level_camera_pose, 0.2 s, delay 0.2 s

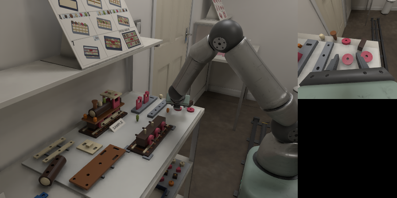R 178 550 1113, 17 64 75, 98 0 -22, 54. Base. Camera 591, 2 43 90, 100 -4 0
R545638528517564575598500478054 B500500500

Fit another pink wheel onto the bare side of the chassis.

R545641529517564575598500478054
